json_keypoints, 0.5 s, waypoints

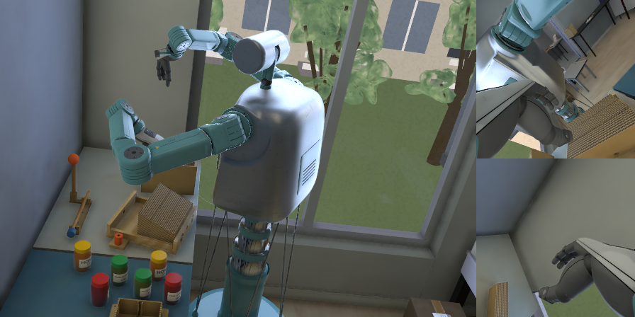R 507 -62 1191, -5 -4 -100, 82 -57 -2, 53, tips 15 13 125, 21 81 125, 4 81 125. L 285 261 1030, -18 -13 -98, 90 38 -22, 56, tips 15 -11 124, 21 -82 125, 4 -82 125. Base. Camera -603 1607 1941, 36 -81 -46, -87 -47 14
{"right": {"points": [512.6, -57.3, 1310.3, 476.7, -41.2, 1191.3, 536.6, -82.4, 1189.9], "thumb": [15.2, 12.9, 124.5], "index": [21.0, 80.5, 125.4], "middle": [3.9, 80.6, 125.4]}, "left": {"points": [306.9, 275.7, 1147.1, 319.5, 275.0, 1021.8, 250.7, 246.1, 1038.3], "thumb": [15.0, -10.9, 124.4], "index": [20.8, -82.3, 125.1], "middle": [3.8, -82.4, 125.2]}, "base": [0.0, 0.0, 0.000]}

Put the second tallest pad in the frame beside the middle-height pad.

{"right": {"points": [512.7, -57.4, 1310.5, 476.7, -41.2, 1191.5, 536.8, -82.6, 1190.1], "thumb": [15.3, 12.7, 124.5], "index": [21.0, 80.7, 125.4], "middle": [3.9, 80.3, 125.3]}, "left": {"points": [324.5, 203.9, 1126.9, 339.5, 218.7, 1002.6, 296.5, 155.9, 1013.8], "thumb": [15.1, -11.2, 124.4], "index": [20.7, -81.7, 125.2], "middle": [3.8, -82.6, 125.2]}, "base": [0.1, 0.0, 0.000]}
